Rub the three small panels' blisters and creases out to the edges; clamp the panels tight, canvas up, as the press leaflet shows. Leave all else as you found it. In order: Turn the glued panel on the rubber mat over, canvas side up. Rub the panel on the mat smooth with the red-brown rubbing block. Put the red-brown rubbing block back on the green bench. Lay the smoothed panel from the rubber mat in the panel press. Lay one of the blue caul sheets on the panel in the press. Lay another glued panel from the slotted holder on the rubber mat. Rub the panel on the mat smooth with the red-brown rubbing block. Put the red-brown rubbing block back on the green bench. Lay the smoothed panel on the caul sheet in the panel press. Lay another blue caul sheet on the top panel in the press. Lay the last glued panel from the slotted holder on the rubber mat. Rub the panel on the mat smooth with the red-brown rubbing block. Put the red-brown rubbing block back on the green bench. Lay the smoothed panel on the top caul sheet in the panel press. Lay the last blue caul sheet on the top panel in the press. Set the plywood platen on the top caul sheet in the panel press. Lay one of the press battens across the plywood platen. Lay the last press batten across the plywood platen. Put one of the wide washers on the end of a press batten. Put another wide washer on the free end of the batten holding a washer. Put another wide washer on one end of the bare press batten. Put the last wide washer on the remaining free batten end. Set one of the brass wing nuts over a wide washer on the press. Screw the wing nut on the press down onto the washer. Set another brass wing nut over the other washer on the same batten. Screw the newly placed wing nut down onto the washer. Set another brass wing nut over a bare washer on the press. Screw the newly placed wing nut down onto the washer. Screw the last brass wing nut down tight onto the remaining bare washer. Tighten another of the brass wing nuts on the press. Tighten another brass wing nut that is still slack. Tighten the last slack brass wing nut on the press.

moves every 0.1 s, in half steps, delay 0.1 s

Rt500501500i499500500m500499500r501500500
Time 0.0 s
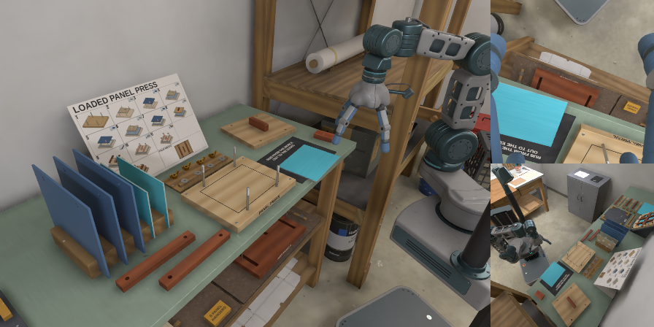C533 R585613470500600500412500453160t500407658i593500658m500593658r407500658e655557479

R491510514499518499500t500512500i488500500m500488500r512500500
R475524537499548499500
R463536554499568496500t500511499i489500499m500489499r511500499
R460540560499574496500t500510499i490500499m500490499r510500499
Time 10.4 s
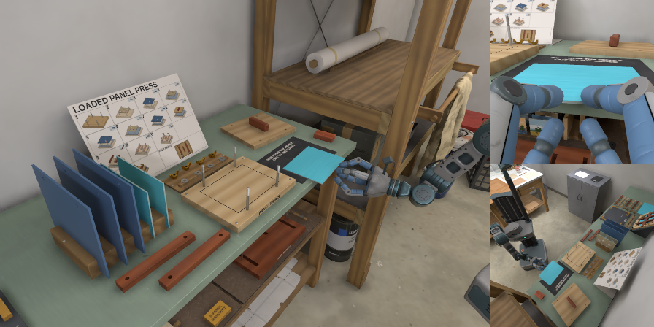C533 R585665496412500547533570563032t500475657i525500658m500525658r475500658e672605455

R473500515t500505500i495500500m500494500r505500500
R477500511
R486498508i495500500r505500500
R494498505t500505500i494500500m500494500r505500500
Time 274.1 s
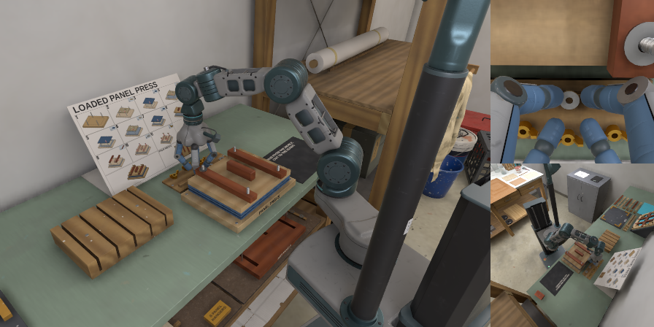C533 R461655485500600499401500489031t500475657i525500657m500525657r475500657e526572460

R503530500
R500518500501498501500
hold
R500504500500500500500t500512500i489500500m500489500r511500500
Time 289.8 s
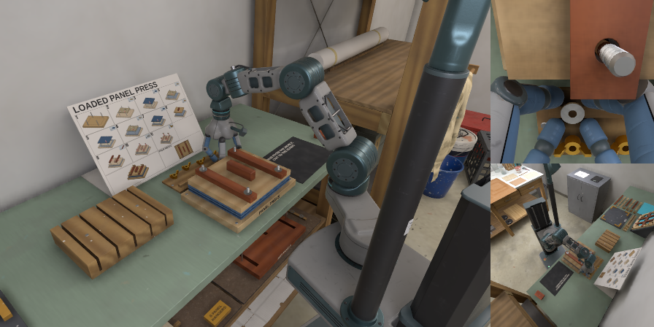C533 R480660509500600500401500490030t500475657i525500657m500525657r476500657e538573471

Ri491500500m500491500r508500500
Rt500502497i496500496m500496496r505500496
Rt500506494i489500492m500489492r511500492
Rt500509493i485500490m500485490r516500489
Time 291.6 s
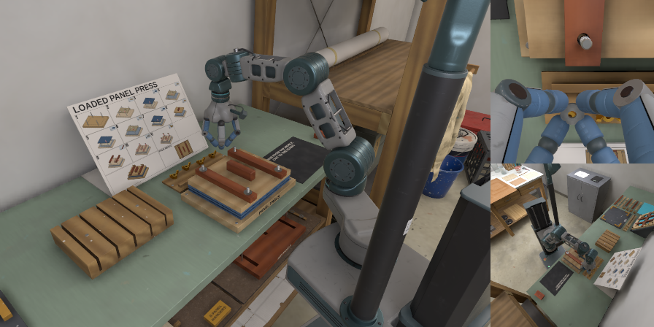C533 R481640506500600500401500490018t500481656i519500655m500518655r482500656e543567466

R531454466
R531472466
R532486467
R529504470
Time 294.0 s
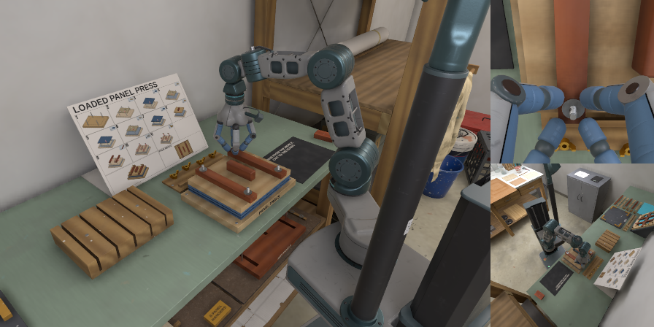C533 R492641495501600499401500490035t500473656i527500656m500527656r473500656e553562460

Rt500498501i502500501m500502501r498500501
Ri499500500r502500500
Rt500501500i498500500m500498500
R500494500r502500500
R500470500501498499500
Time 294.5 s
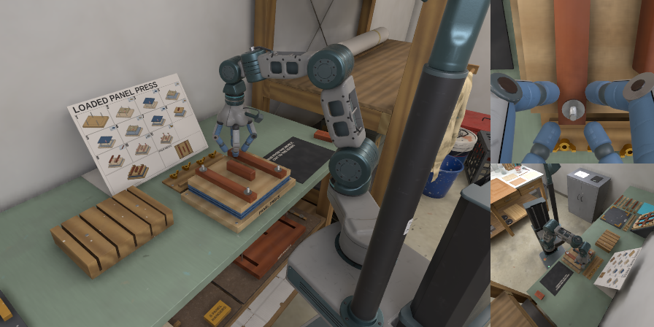C533 R492641495501600499401500490042t500469658i531500657m500531657r469500657e553561460

R497448503t500505500i495500500m500496500r504500500
R484452515m500496500
R469472532501498499500t500506500i495500500m500496500r504500500
R456500547i496500500m500496500r504500500
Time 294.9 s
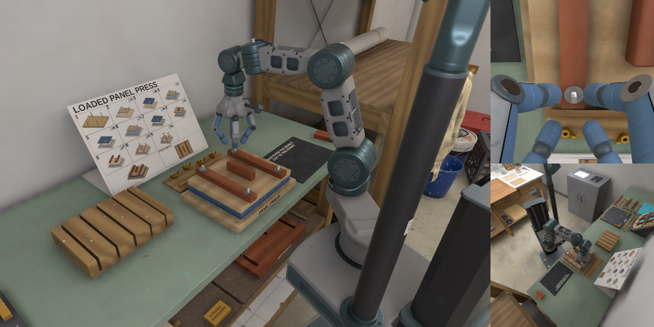C533 R491633496501600500401501489036t500473658i527500658m500528657r472500657e552561459

R449520551501498501500t500504498i495500498m500495498r504500498
R447532555t500501500i498500500m500498500r502500500
R449534556501498501500
R447536555t500499501i501500501m500500501
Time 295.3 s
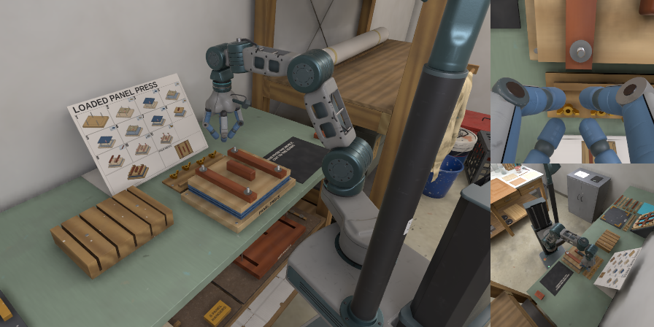C533 R480636508501600500401501487027t500477657i523500657m500523657r476500656e537569468

R450536552501498501500
R469524534
hold
R500498500
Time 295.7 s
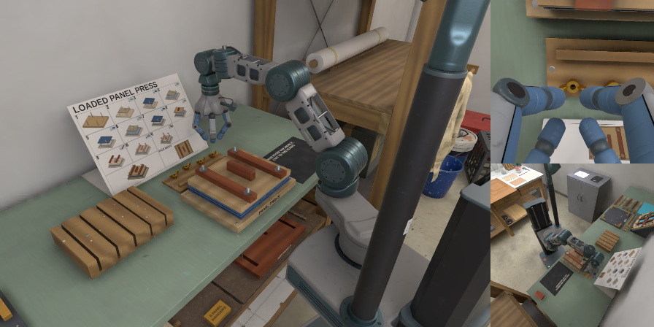C533 R472642516501600500401501486028t500477658i523500658m500524657r476500657e528576472

hold
hold
hold
R500530500499500501500
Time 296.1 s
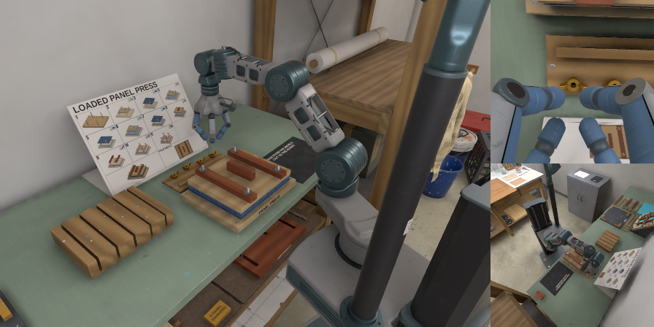C533 R471642517501600501401501486028t500477658i523500658m500524657r476500657e528576472

R497560500e507516513
R499572501
R500566500
R500554497
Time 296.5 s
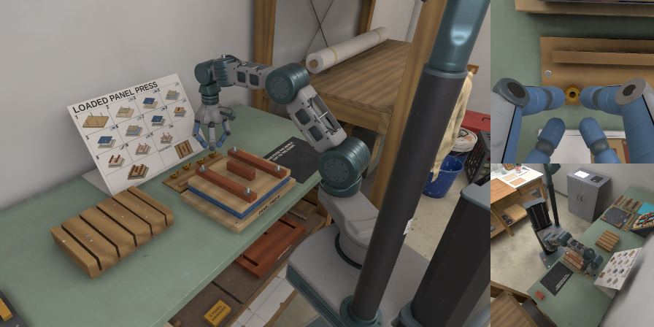C533 R471652517500600500401500486028t500477658i523500658m500524657r476500657e529578474

R500538500
R501520501
hold
R500504500
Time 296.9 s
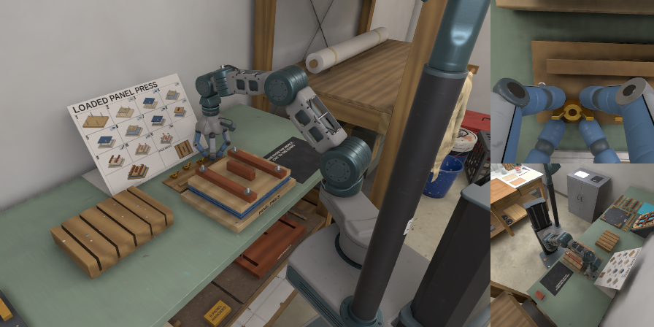C533 R471660516500600500401500486027t500477657i523500657m500523657r476500657e528580475

Rt500505500i495500500m500495500r504500500
hold
Rt500505500i495500500r504500500
Rt500505500i495500500m500495500r504500500
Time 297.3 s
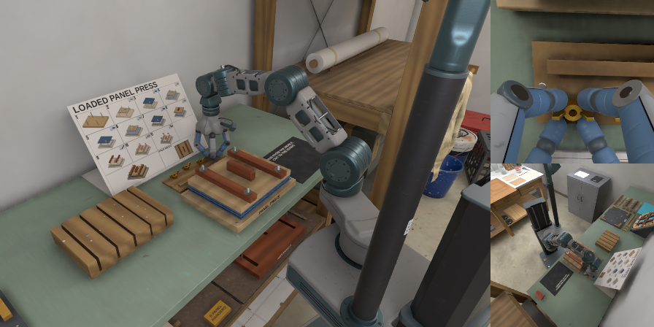C533 R471660516500600500401500486018t500482658i519500657m500519657r480500657e528580475

Rt500505500i495500500m500495500r504500500
Rt500501500i495500500m500499500r504500500
Ri500500499m500500499r504500500
Rt500504498i495500497m500494497r504500498
Rt500507497i491500496m500490496r507500496
hold
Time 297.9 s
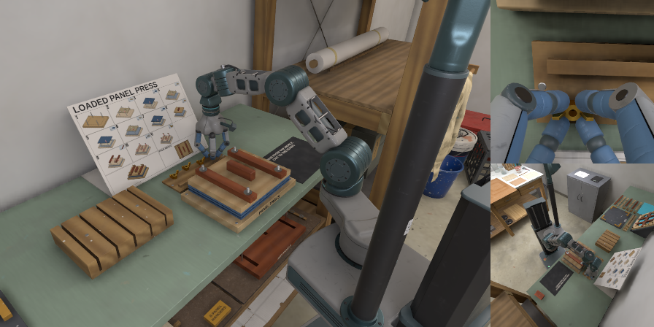C533 R471660517500600500401500486016t500483658i518500658m500518657r483500657e529580475

Ri491500496
hold
hold
R500498500
R500488500
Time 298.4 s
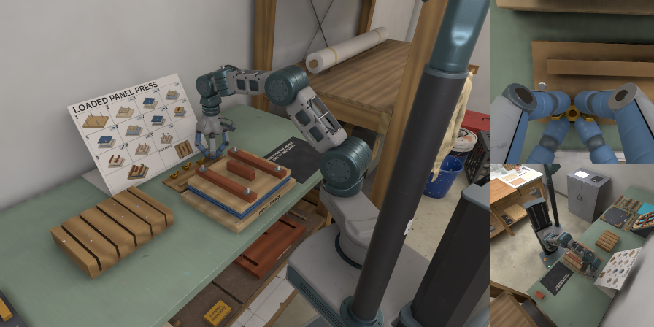C533 R471660516500600500401500486014t500484658i517500658m500517658r483500657e529580475

R499464499
R503442494
R519432482
R535432467500502500500
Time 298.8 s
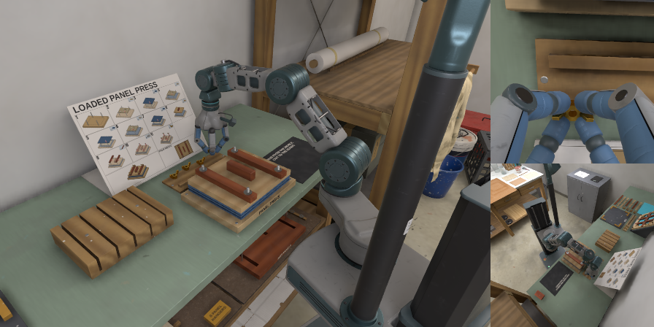C533 R472651516500600500401500486014t500484658i517500658m500518658r483500657e531576473

R547432453
R548434446
R551438446497502500500
R551444446
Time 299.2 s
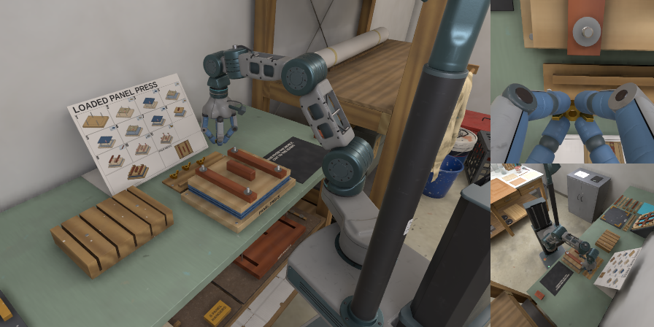C533 R481637506499600501401499487014t500484658i517500658m500518658r483500657e543566465

R551460446499502499500
R548476449
R531490466
hold
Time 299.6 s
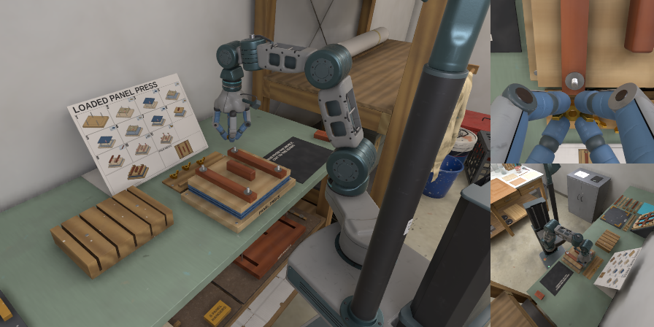C533 R492630495499600500401499489014t500484658i517500658m500518658r483500657e555560458

R500502500
hold
hold
R500520500500494503500
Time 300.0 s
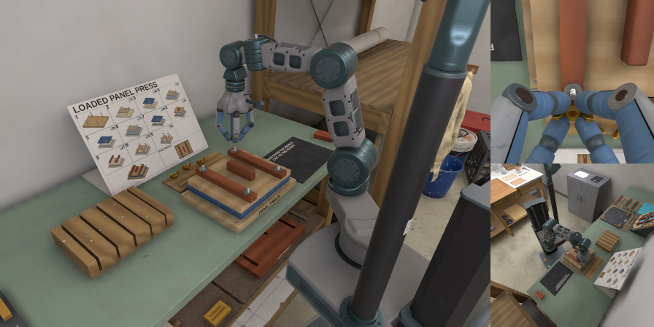C533 R492630495500600500401500489014t500484658i517500658m500518658r483500657e554560458

R499536501500490503500
R499528501500492503500
hold
hold
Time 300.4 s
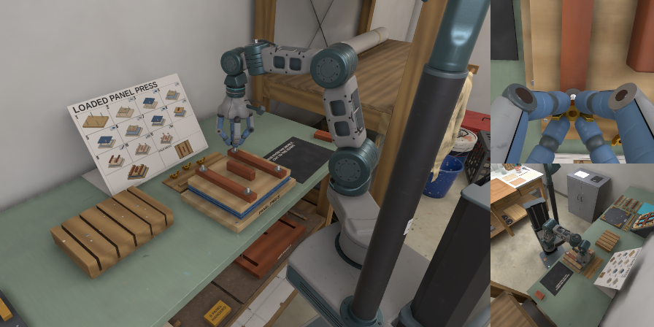C533 R492635495498600500401498484014t500484658i517500658m500518658r483500657e555561459

R500500500
hold
R500502500
R500506500
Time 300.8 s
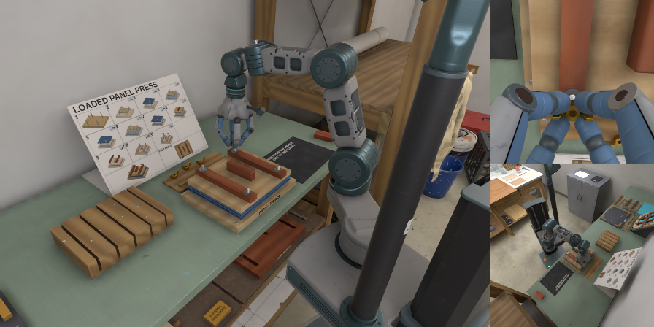C533 R492635495498600500401498484014t500484658i517500658m500518658r483500657e555561459

R500510500
R500512500
R500500500
hold
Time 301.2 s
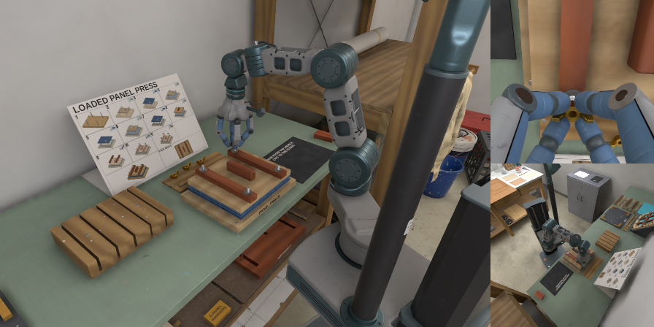C533 R492636495497600500401497484014t500484657i516500657m500518658r483500657e555561459

R500500500
hold
hold
hold
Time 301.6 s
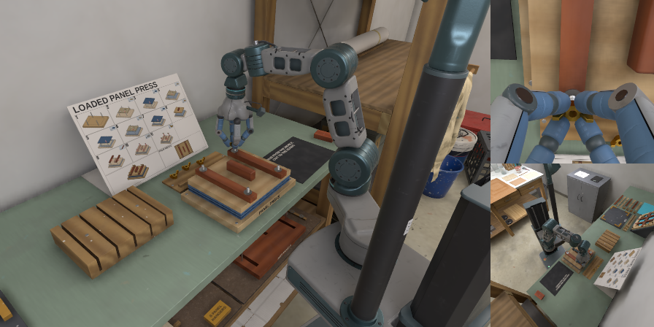C533 R492636495498600500401498484014t500484657i516500657m500518658r483500657e555561459

R500502500t500505498i493501497m500490495
R500506500
R501510501
R503514500
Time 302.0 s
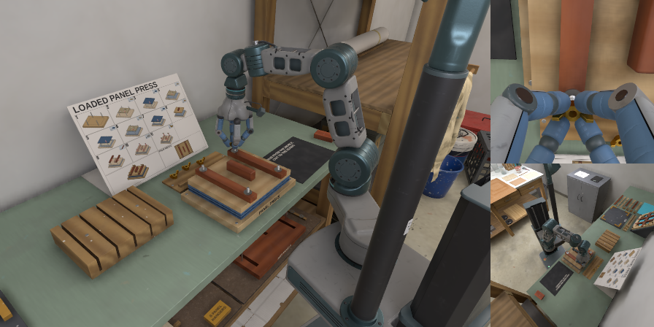C533 R492636495498600500401498484014t500484657i516500657m500517658r483500657e555561459

R500500500
hold
hold
hold
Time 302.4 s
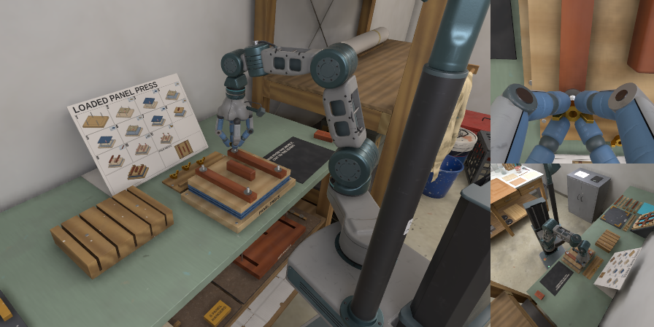C533 R492636495498600500401498484014t500484658i517500657m500517658r483500657e555561459

hold
hold
hold
R501504499
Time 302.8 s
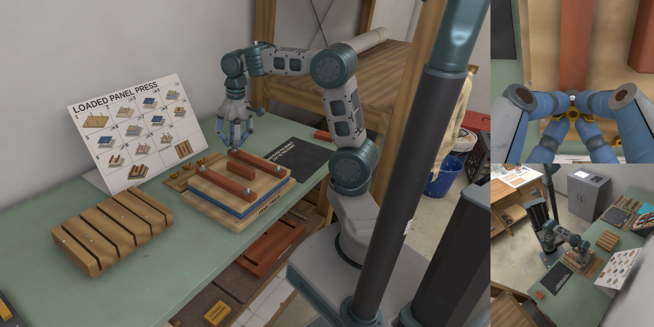C533 R492636495498600500401498484014t500484658i517500657m500518658r483500657e555561459

R503508500
R503512500
R500518500
R500500500500500500500
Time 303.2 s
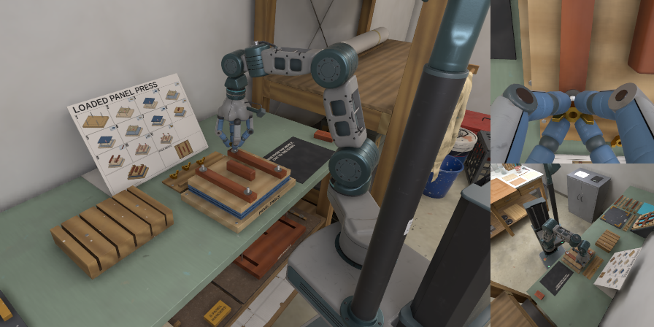C533 R492636495497600500401497484014t500485657i516500657m500518658r483500657e555561459

hold
hold
hold
hold
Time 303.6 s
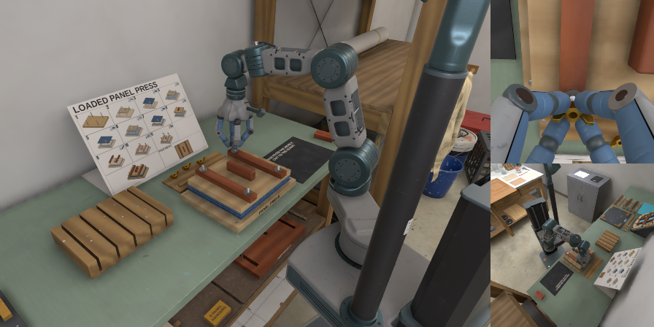C533 R492636495497600500401497484014t500484658i516500657m500518658r483500657e555561459

hold
hold
R501504499i493501497r507501497
R501510499
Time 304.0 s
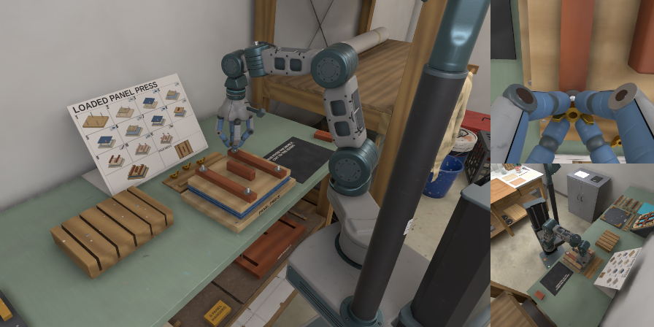C533 R492636495497600500401497484014t500484658i516500657m500518658r483500657e555561459

R500514500499500499500
R501518501i493501497r507501497
R500500500500500500500i493501497r507501497
Ri494501497r507501496
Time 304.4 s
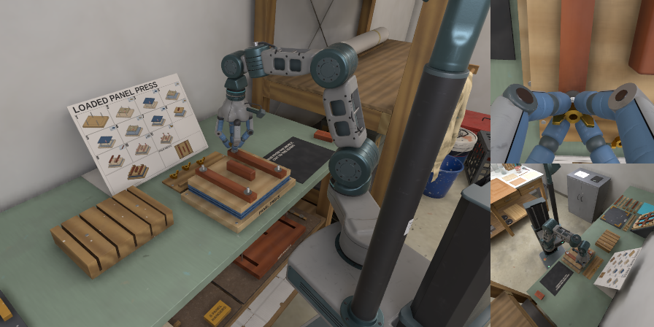C533 R492637495497600500401497484014t500485657i516500657m500518658r483500657e555561459

Ri493501497r507501497
Ri493501497r507501497
Ri493501497r507501497
Ri493502497r507501497
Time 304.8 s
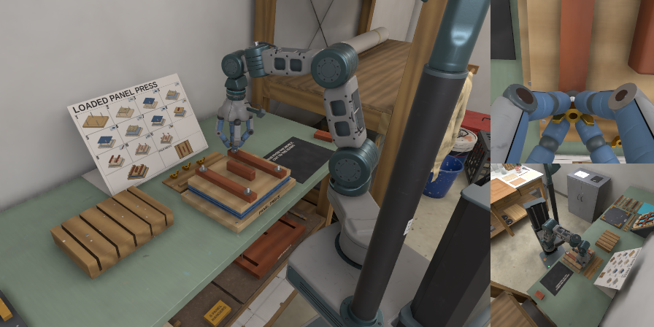C533 R492637495497600500401497484014t500484657i516500657m500518658r483500657e555561459

R500498500i493502497r507502497
R503490500501500501500i493502497r507502497
R504482499504500504500i493502497r507502497
R507474496508500512500i493502497r507502497
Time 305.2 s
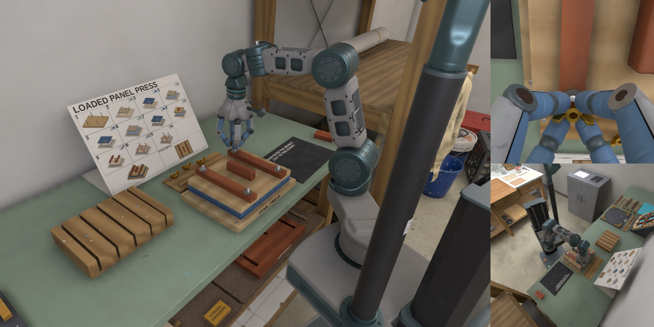C533 R492635495496600501401496483014t500484658i517500657m500518658r483500657e557560458

R509472497511500515500i493502497r507502497
R507482499i493502497r507502497
Ri493502497r507502497
Rt500504498i493502497r507502497
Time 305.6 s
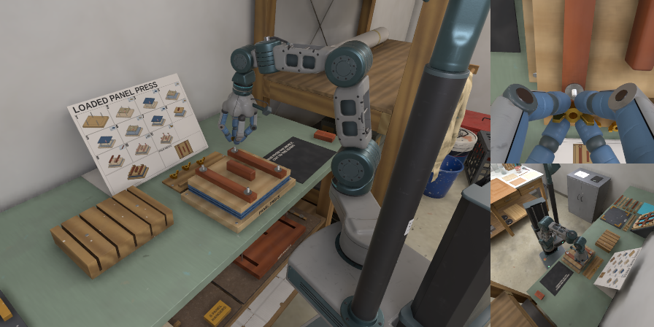C533 R493631495489599506402491483014t500484658i517500657m500518658r483500657e562558455

Ri493502497r507502497
Ri493502497r507502497
R499506499499496501500i493502497r507502497
R496516498499490501500i493502497r507502497
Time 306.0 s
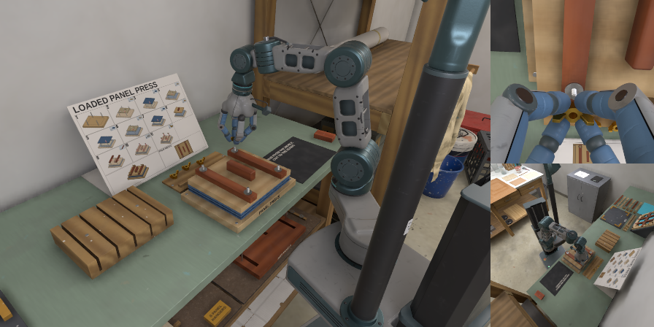C533 R493631495489599506402491483015t500484658i517500658m500518658r483500657e562558455

R497522500499490501500i493502497r506502497
R499520499i493502497r506502497
R500514500499498501500i493502497r507502497
Ri493502497r507502497
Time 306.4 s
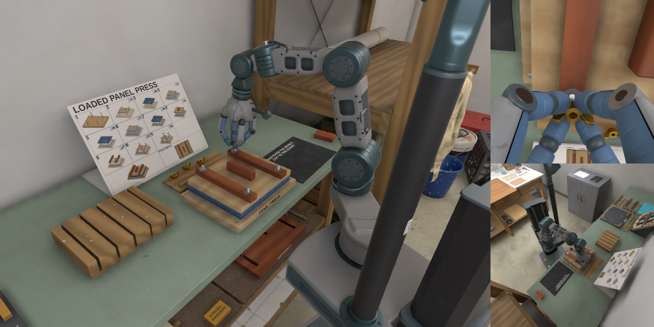C533 R493635494488599504403490478015t500484658i517500658m500518658r483500657e562559456

Ri493502497r506502497
Ri493502497r506502497
Ri493502497m500489495r506502497
R500500500i493502497r506502497
R500506500i493502497r506502497
R501510499i493502497r506502497
